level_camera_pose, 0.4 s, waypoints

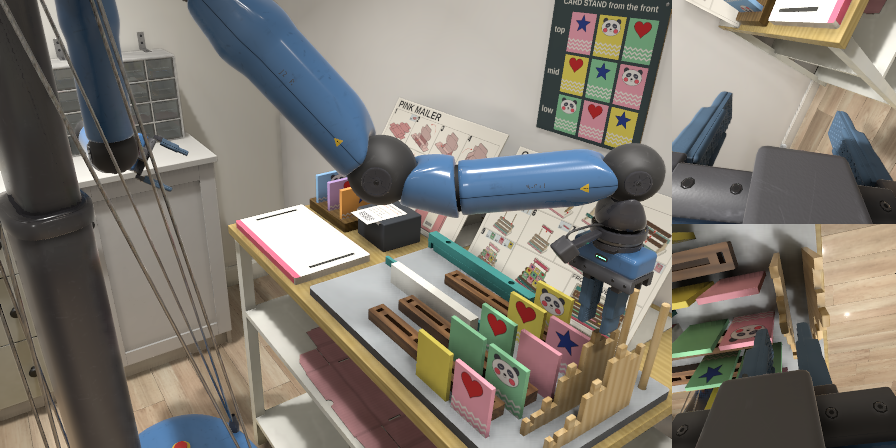R 374 489 679, 1 100 0, 52 0 -85, 25. L -428 536 1415, 86 50 11, -38 77 -52, 94. Base. Camera 666, 0 44 90, 100 1 0
R593622420501600500552500415025 L393634604586550511462577448094 B500500500

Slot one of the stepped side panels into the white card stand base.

R593642420500600500552500415025
